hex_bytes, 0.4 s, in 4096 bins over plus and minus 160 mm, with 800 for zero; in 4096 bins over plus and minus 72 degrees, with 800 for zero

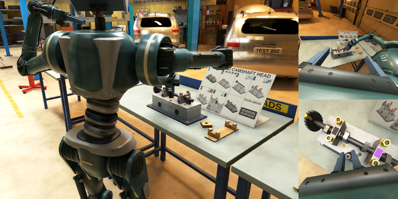R 119 417 1241, 9 89 45, 98 0 -20, 20. L -329 22 1158, 94 31 16, 17 0 -99, 110. Base. Camera 554, 0 35 94, 100 1 0

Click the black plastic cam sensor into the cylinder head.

7F480A83C800800800E84800800800800800800000800800800
